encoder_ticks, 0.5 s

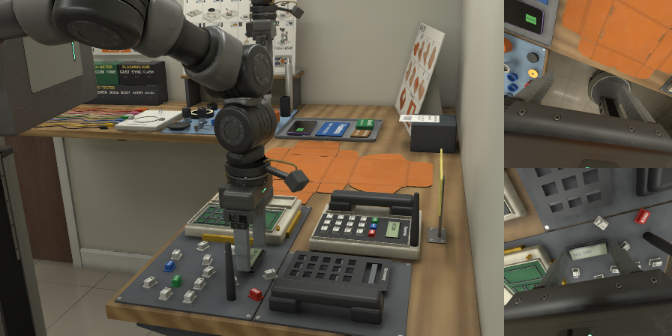R joints 101 26 -126 94 -59 8 -14, 547 -242 830, 0 0 -100, -15 -99 0, 72. L joints -46 135 44 106 -71 25 143, 494 396 1029, 0 0 -100, 0 -100 0, 110. Torso joints 699. Base. Camera 691 -1047 1240, -16 94 -31, 99 15 -5
3192,2344,620,3118,1382,2135,1888,72,1524,3579,2554,3255,1241,2331,3673,110,699,0,0,2048

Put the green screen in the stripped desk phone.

3188,2344,619,3116,1384,2131,1886,58,1524,3579,2554,3256,1241,2331,3673,110,699,0,0,2048
